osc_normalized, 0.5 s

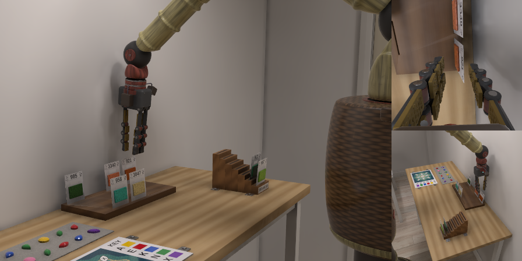R 797 125 936, 8 0 -100, 99 8 8, 36. Camera -361 1386 1268, 58 -80 -16, -81 -59 1

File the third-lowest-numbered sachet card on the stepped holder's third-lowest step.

[0.007, -0.006, -0.006, 0.000, 0.000, 0.000, 0.45]
